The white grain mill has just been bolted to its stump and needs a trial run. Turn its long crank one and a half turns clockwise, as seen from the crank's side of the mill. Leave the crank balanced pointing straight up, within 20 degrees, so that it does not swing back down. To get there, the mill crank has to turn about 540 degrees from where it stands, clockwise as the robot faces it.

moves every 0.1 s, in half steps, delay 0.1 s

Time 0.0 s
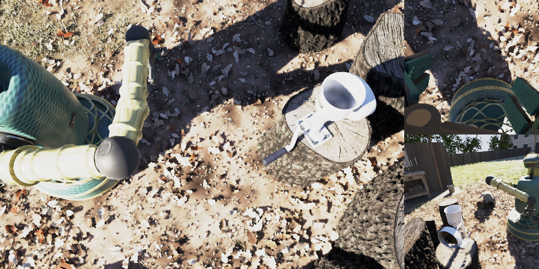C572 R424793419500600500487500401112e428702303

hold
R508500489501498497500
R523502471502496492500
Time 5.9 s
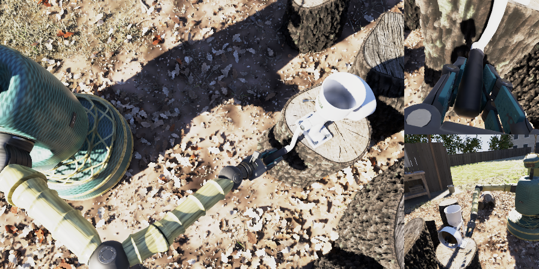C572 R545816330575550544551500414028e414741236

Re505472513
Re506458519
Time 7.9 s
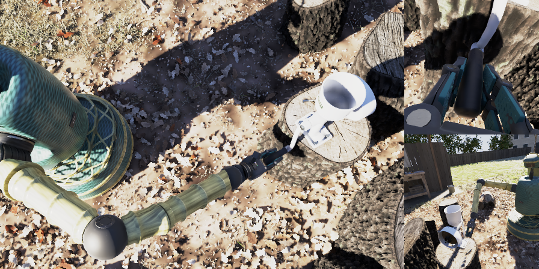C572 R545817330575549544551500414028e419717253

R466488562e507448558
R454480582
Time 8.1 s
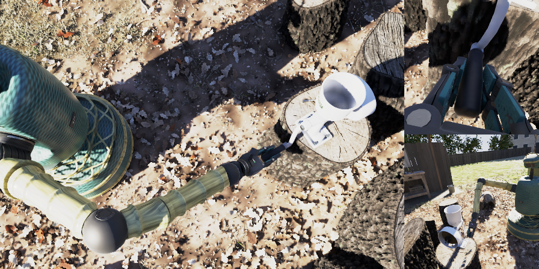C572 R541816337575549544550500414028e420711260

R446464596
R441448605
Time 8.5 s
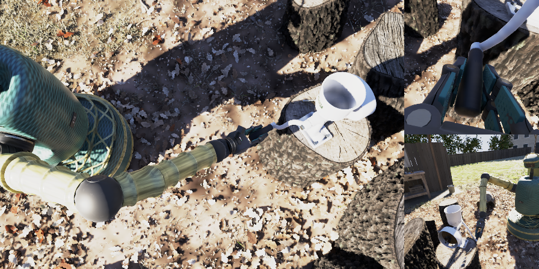C572 R529809355575550543550500413028e420697276

R450402591
R457390580
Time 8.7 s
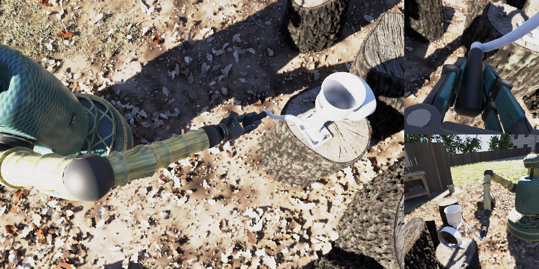C572 R522798368575550543550500413028e414681292

R464380568
R472370557
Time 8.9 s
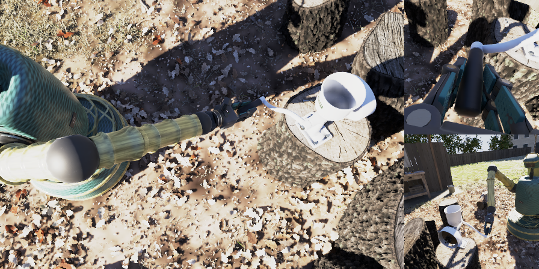C572 R517786376575550543550500413029e407671300

R480364543
R487360530
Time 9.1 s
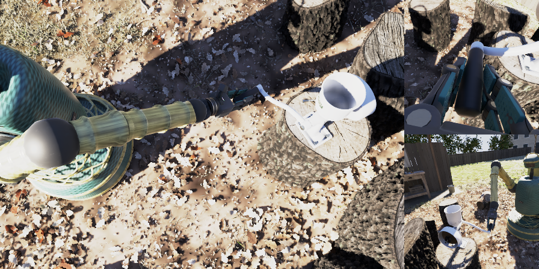C572 R515775380575551543550500413029e403666303

R496360514
R504358500
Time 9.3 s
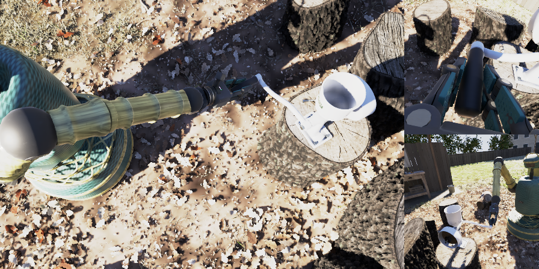C572 R513757382574551543550500414028e390654306

R513360486
R520364473
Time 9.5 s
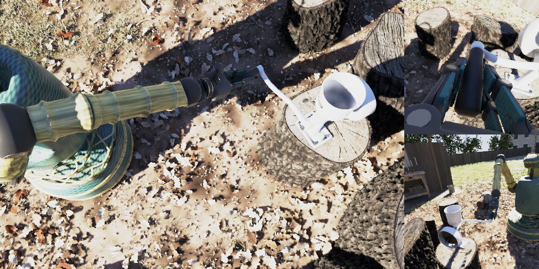C572 R514746381574551543550500414029e386651306

R528370460
R535376447503500496500
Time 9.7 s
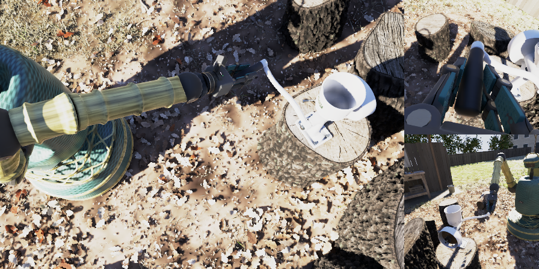C572 R517728376574552543551500414029e379646300

R541382434
R547392424
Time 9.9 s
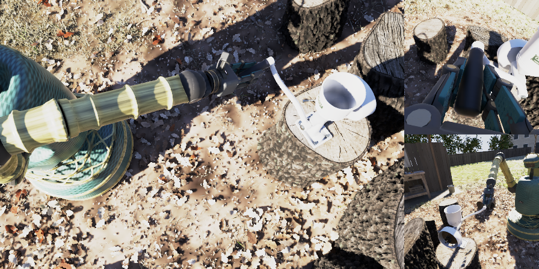C572 R520719371574552543551500414029e377646297

R553404414
R558416406
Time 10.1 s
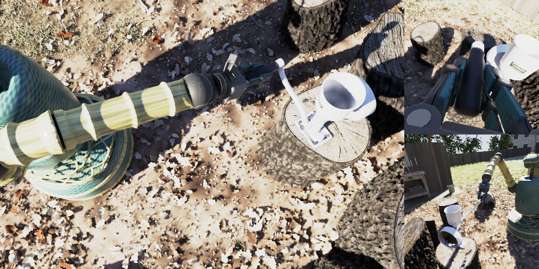C572 R525708362574552544551500414029e377647291

R562430397
R567444390
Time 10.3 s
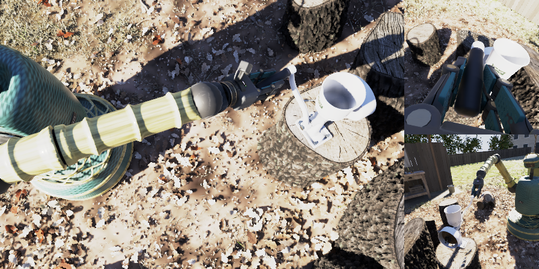C572 R532701352574552544551500414029e378649284

R570460386
R571472384
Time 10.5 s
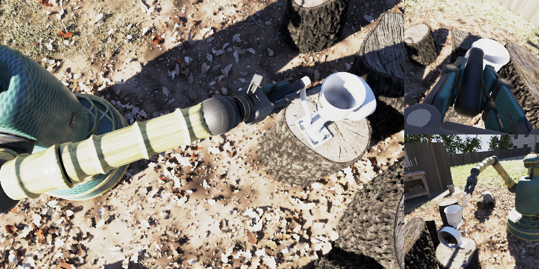C572 R539696339574551544551500414029e382654277

R570490382
R570506382
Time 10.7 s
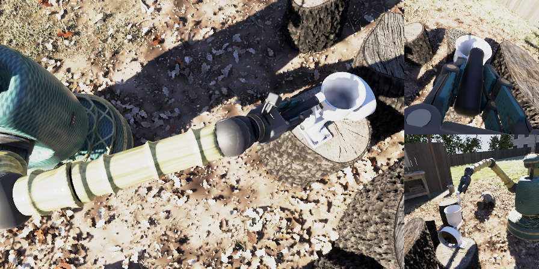C572 R546695327573551544552500414029e386660271

R569524385
R566540388
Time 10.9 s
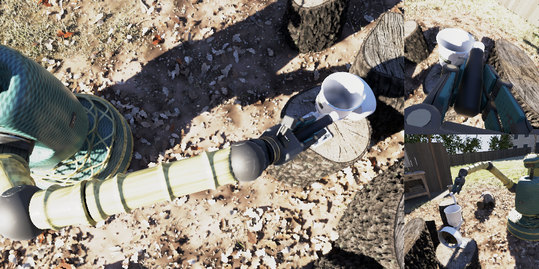C572 R554697314573551545552500415029e392667265

R563556395
R558572402
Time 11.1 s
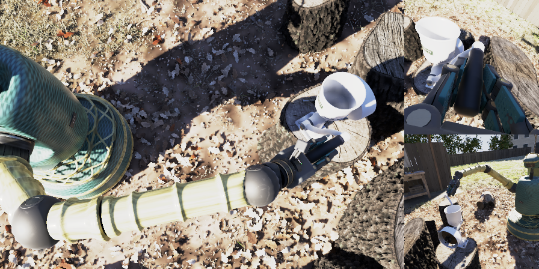C572 R561703303573551545552500415029e398675261

R554586411
R547600419
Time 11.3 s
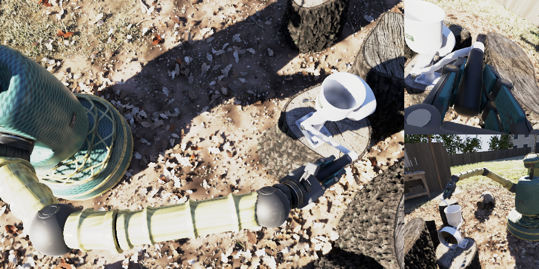C572 R568715290574550545552500415029e405688255

R540612432
R533620443
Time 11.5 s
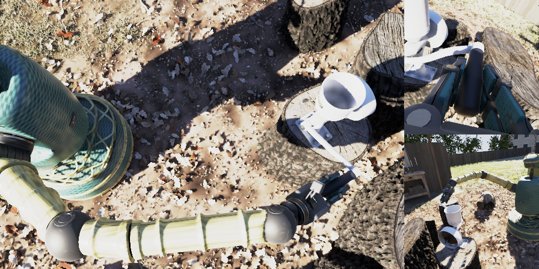C572 R572727283574550545552500415029e409697252

R525628459
R517634472
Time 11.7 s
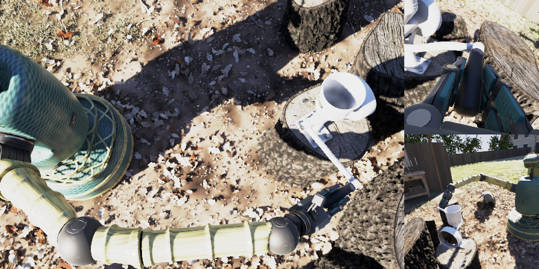C572 R575740278574549545552500415029e412706249

R507638487
R499640503
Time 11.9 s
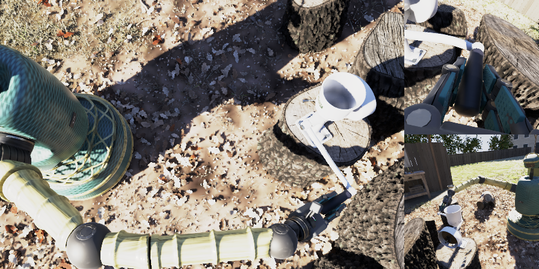C572 R576751277575549545552500414029e413709248

R489638517
R480636534
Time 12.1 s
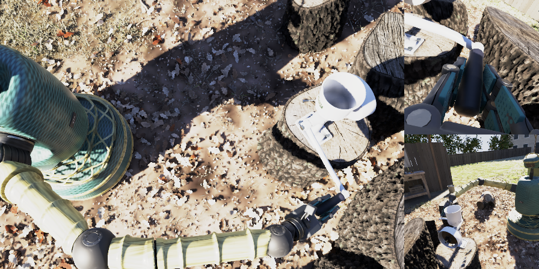C572 R575766278575549545552500414029e413716244

R471630548
R463622561497502504500
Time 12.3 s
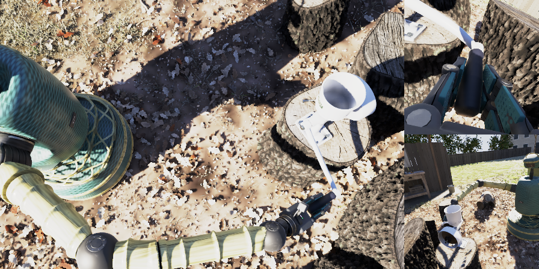C572 R572784283575548545551500414029e414725240

R456610574
R450598587
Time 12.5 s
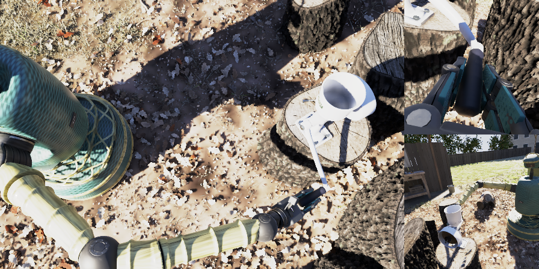C572 R569794288576548544551499414029e413727239

R444584597
R439570604
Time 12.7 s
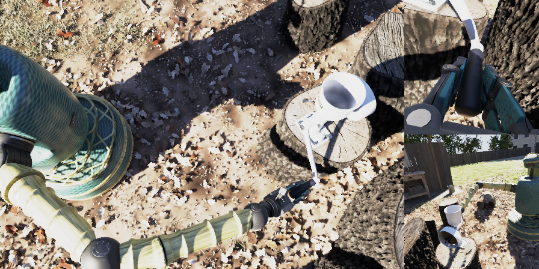C572 R562806300576548544550499413029e414730239

R435552611
R434536616
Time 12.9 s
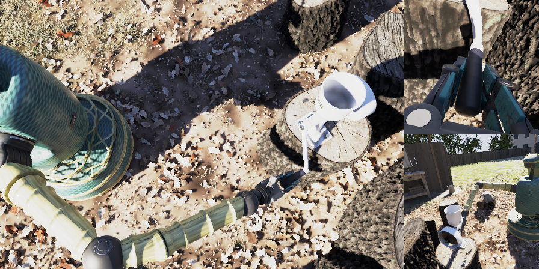C572 R555813312576549543550500413029e415729241

R430518623
R430502623
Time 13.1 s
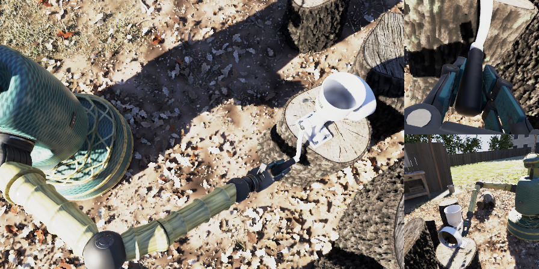C572 R549816321576549543550500413029e416727243

R432484622
R434466621
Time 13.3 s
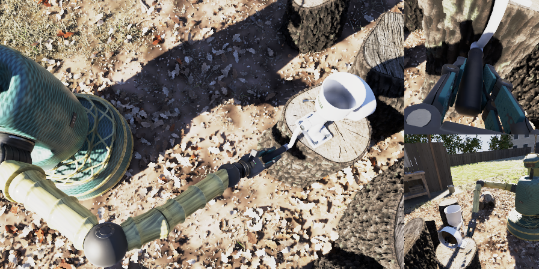C572 R541817334576549543550500413029e418722248

R437448617
R440432611e499418573
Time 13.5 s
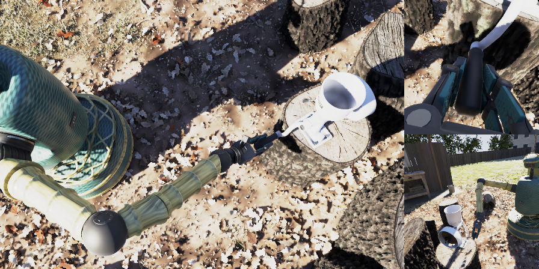C572 R534813347575550543550500413029e419714255

R445418603e489412572
R451404593e480402575
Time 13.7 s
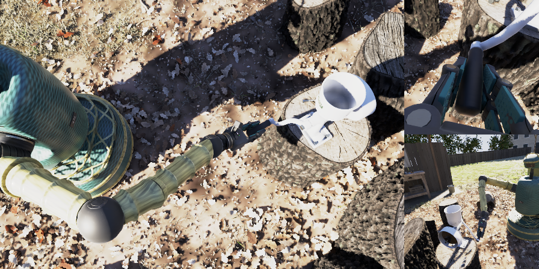C572 R527807359575550543550500413029e419705263

R457390583e467394577
R463380573502498499500e455394572
